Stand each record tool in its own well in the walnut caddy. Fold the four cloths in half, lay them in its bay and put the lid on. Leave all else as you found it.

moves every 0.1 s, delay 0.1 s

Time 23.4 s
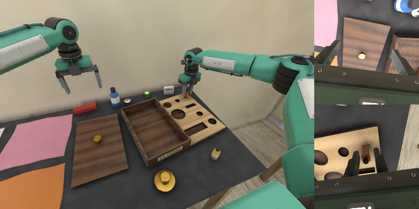C541 R545619409500600500589500546030e605550338 L427582366500600499594500535110e383539285 E480540

R498474498500500500512
R497468500e495488501
R494467503501502501511e492486502
R483478510505507502500
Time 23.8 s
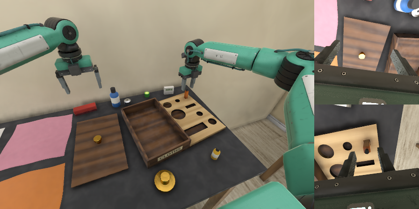C541 R544608409500600501589500546056e605547338 L427582366500600499594500535110e383539285 E480540

R474491518509511502512
R469499522510513503500
R467501522510514503510
R468502521510514504500
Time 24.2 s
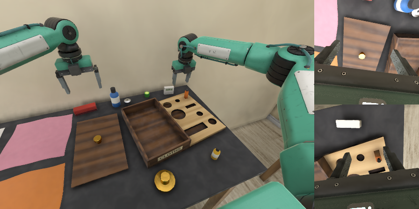C541 R534605417497599512595499531078e599544340 L427582366500600499594500535110e383539285 E480540

R471504519510512503503
R479509515507509502500
R486514509505505502500
R494518504
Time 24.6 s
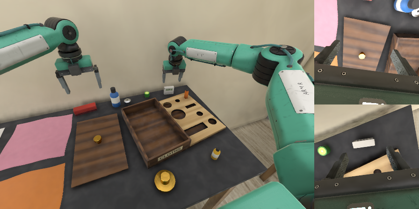C541 R523608425497597524599499516082e590545344 L427582366500600499594500535110e383539285 E480540

R499518501501501500500
R500512499
R499508498
hold
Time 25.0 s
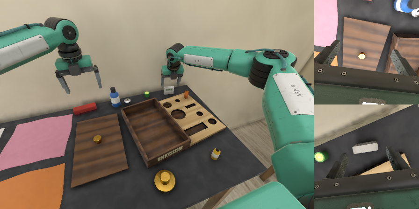C541 R522615426497597526599500514082e589549345 L427582366500600499594500535110e383539285 E480540

R500500499
hold
hold
R499502499
R499506500500500500495
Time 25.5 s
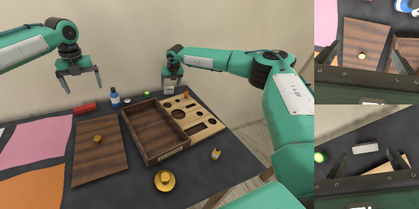C541 R522616426497597526599500514082e589549345 L427582366500600499594500535110e383539285 E480540

R499512501
R498516502500499501500e492507503
R498517502
R498514502500500500497
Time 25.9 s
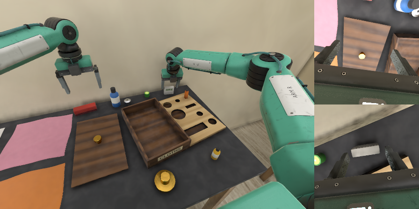C541 R522621427496597525599500515077e587551346 L427582366500600499594500535110e383539285 E480540

R499510501
R499506500
R500502500
hold
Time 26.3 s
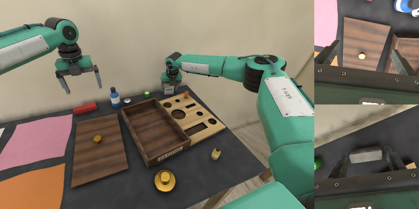C541 R522626428496597525599500515074e586553346 L427582366500600499594500535110e383539285 E480540

hold
hold
R500498498501500500496
hold
R500499499500500500496
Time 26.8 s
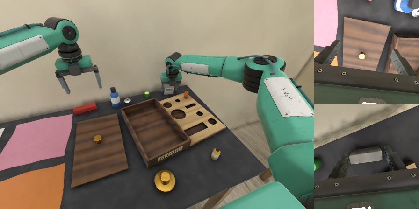C541 R522626428496597525599500515074e586553346 L427582366500600499594500535110e383539285 E480540

hold
R499499499500500500496
hold
R500498498500500500496
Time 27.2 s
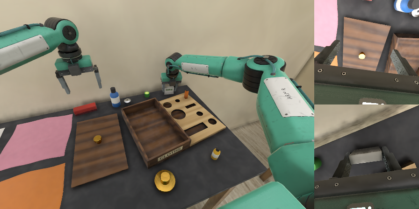C541 R522626428496597526599500515062e586554346 L427582366500600499594500535110e383539285 E480540

hold
R500498499500500500496
hold
R499499499500500500496
hold
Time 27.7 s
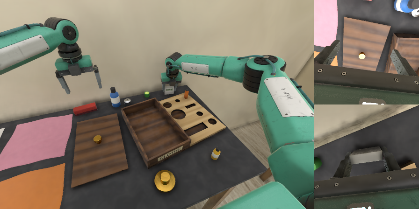C541 R522626428496597525599500515060e586554346 L427582366500600499594500535110e383539285 E480540

hold
R500495498
R500490498
R500482497
R501476496
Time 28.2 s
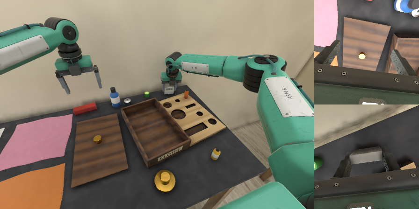C541 R522624428496597525599500515060e586553346 L427582366500600499594500535110e383539285 E480540

R501467495
R501461494
R503460492
R506464488500499500500
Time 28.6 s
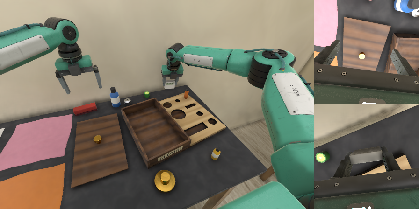C541 R522612426496597526599500515060e588548345 L427582366500600499594500535110e383539285 E480540

R512472481500496500500
R517480475500493500500
R523489470500491500500e533495485
R526494466500490500500
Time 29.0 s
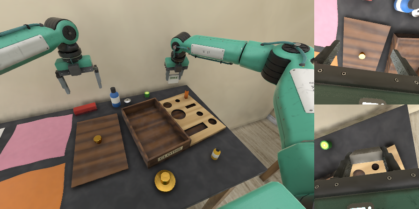C541 R527601419494597526598500520060e597543341 L427582366500600499594500535110e383539285 E480540

R528498464500490500500
R529499463500489499500
R529500463500489499500
R527500464499490500500
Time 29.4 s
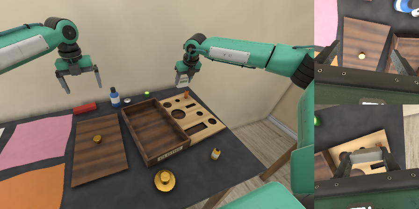C541 R538599405491596525594500534060e614543332 L427582366500600499594500535110e383539285 E480540

R522506470499492500500
R516512478500494500500e518505485
R509519487
R504522493
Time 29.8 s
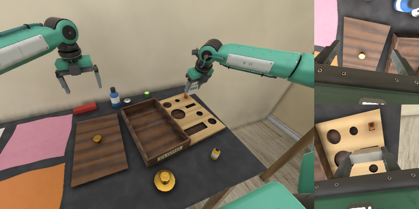C541 R547602393488596523589500545060e627546323 L427582366500600499594500535110e383539286 E480540

R501522497
R500518499
R499511499500499500500
R499506498
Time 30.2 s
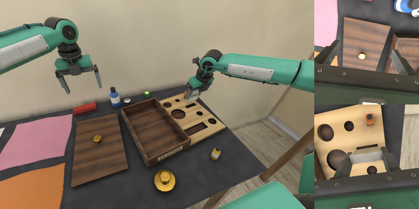C541 R549611392488597523589500546060e628549322 L427582366500600499594500535110e383539285 E480540

R500502499
R500500499
hold
hold
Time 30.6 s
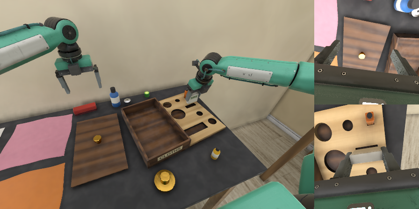C541 R549613392487597523588500547060e628549322 L427582366500600499594500535110e383539286 E480540

R499502499
R499505499
R499510498
R499512498500500499500
R499510498
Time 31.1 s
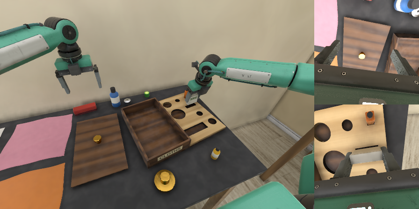C541 R548615392487597523588500547060e628550322 L427582366500600499594500535110e383539286 E480540

R499506499
R499502499
hold
hold
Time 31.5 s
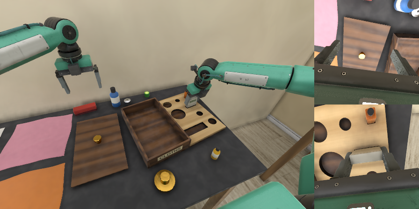C541 R548620392488597523588500547060e627551323 L427582366500600499594500535110e383539285 E480540

hold
R499499499
R499500499
R500502498
R500502498
R500502499
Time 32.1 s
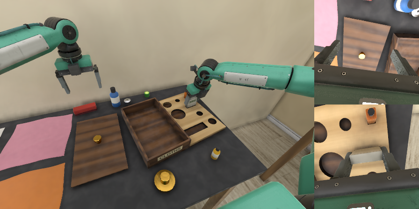C541 R548620392488597523588500547060e627551323 L427582366500600499594500535110e383539286 E480540

R499503499
R499503499
R500502499
R500501499
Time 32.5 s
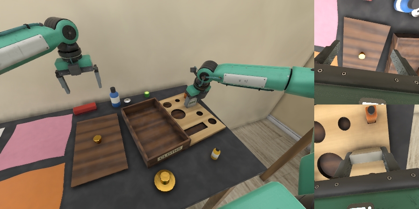C541 R548622392488597523588500547060e627552323 L427582366500600499594500535110e383539286 E480540

R500501499
hold
hold
hold
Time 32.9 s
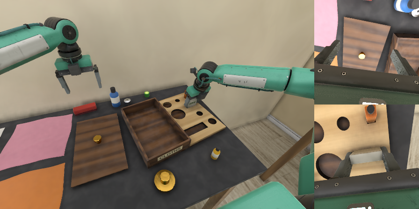C541 R548623392488597523588500547060e627552323 L427582366500600499594500535110e383539286 E480540

R499499499500500500512
hold
hold
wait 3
R500495498
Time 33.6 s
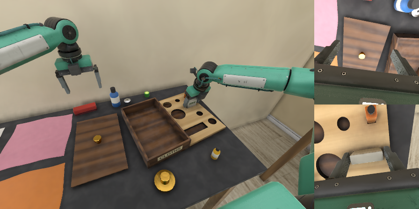C541 R548623392488597523588500547072e627552323 L427582366500600499594500535110e383539286 E480540

R500490498
R500481499
R499473499
R497466500e497487501
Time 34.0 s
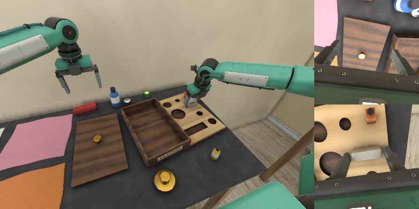C541 R548618392488597523588500547072e627551323 L427582366500600499594500535110e383539285 E480540

R493465501500500500497
R484469505500501500500
R474479510500502500496
R464489515500503500500
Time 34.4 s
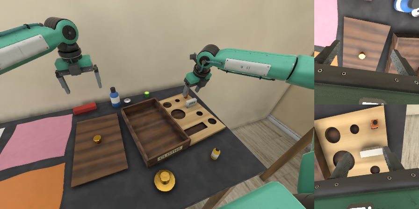C541 R544605394488597523589500546066e625546324 L427582366500600499594500535110e383539286 E480540

R458496517500503500496
R456500518500503500500
R456500518501503500497
R456500518501503500500
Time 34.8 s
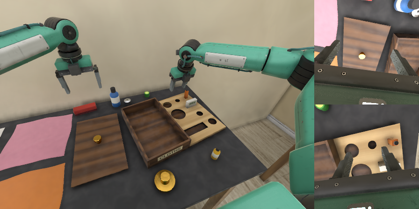C541 R527604401489597523591500542059e611544334 L427582366500600499594500535110e383539285 E480540

R455499518501503500496
R455500518500503500500e450497520
R455500518500502500497
R455499518501502500500
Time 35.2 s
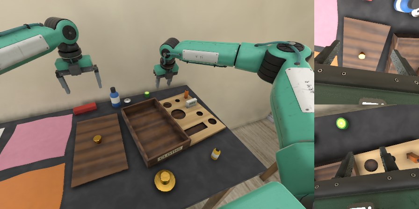C541 R509605410491597523592500538052e592543343 L427582366500600499594500535110e383539285 E480540

R457501517501503500500
R463507515501503501500
R472513512
R484521509501501500500
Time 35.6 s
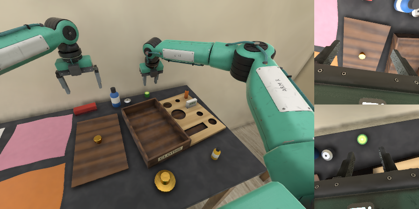C541 R492607417491597524594500535052e573544348 L427582366500600499594500535110e384539285 E480540

R493524506501501500497
R498524503
R500519501500500500500
R500513500
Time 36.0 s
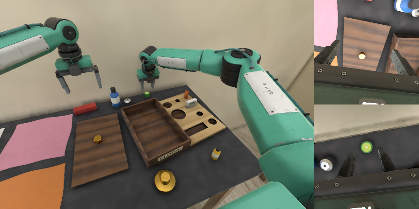C541 R489617420492597525594500534049e567549349 L427582366500600499594500535110e383539285 E480540

R500507500
R500503499
hold
hold
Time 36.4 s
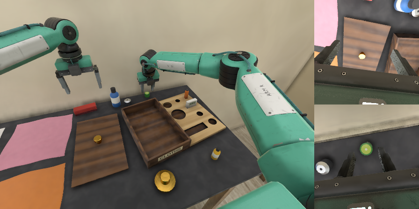C541 R489620420492597524594500534049e566552349 L427582366500600499594500535110e383539285 E480540

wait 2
R500501500
R499503501500500500497
R498508501
R498512502
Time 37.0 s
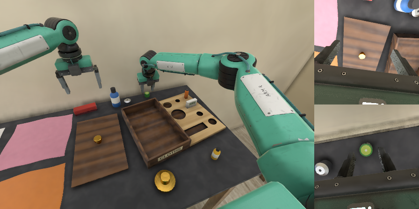C541 R489621420492597524594500534046e566552350 L427582366500600499594500535110e383539285 E480540

R499513503
R499511503
R499507501500499501500
R499504500
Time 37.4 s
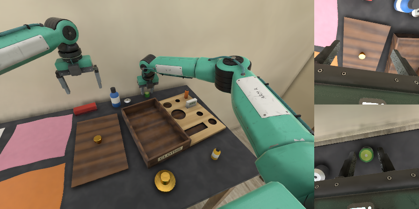C541 R488627422492597524594500534046e563555350 L427582366500600499594500535110e383539285 E480540

R500500499501500500497
hold
R500498499
R500499499
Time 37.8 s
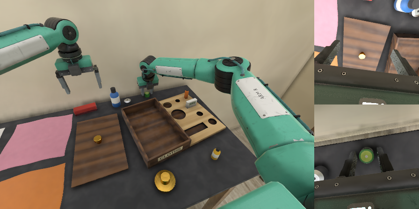C541 R488628422491597525594500535043e563556350 L427582366500600499594500535110e383539285 E480540

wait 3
R500499499500500500496
hold
R500499499500500500496
hold
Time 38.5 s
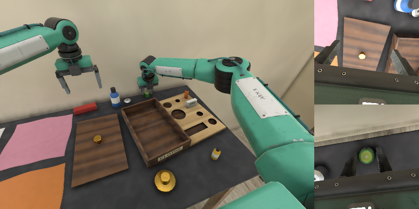C541 R488628422491597525594500535039e563556350 L427582366500600499594500535110e383539285 E480540

R500498499500500500496
hold
R500498499500500500496
hold
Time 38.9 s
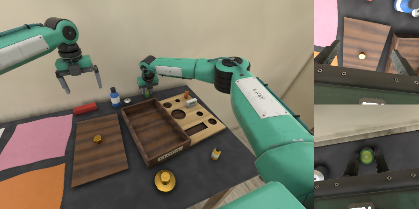C541 R488628422491597524594500535031e563556350 L427582366500600499594500535110e383539285 E480540

R500499498500500500496
hold
R501499499500500500496
hold
hold
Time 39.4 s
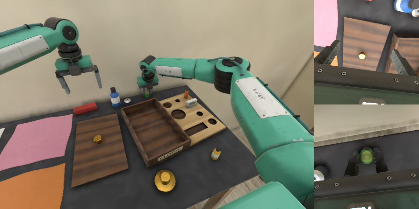C541 R488628422491597524594500535029e563556350 L427582366500600499594500535110e383539285 E480540

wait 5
R501495498
R501490498
R501481498
R501474497
